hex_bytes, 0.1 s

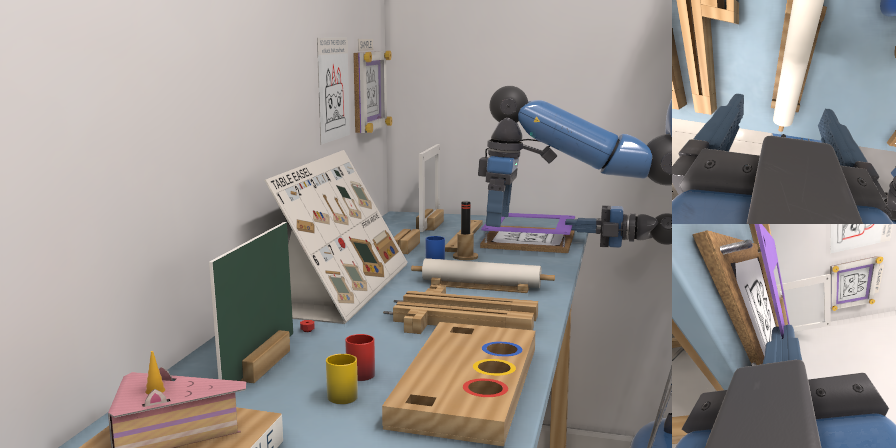R 571 456 1957, -94 0 33, 0 -100 0, 2. L 319 350 1602, -8 100 2, 34 1 94, 94. Base. Camera 505, -1 22 98, 100 3 0

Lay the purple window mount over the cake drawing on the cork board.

8017E57FE8047F27F3FFF800800800800800800000800800800
